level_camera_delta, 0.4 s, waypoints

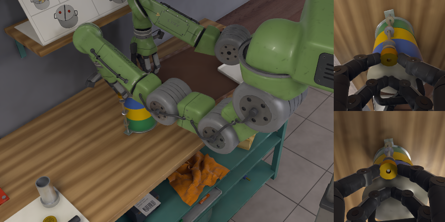R -127 809 1101, -6 100 -6, 72 0 -70, 17, tips 19 -17 145, 18 16 146, -18 6 145, -18 -3 146. L -190 802 1009, 27 94 22, -63 0 78, 17, tips 19 16 145, 18 -17 146, -18 -5 145, -18 4 146. Base. Camera 997, -4 67 74, 100 6 0

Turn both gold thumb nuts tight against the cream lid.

R500501501500500500485t500530484i500456469m500458467r500542465 L501499499500513500485t499469482i502545470m500541467r500458465 B500500500
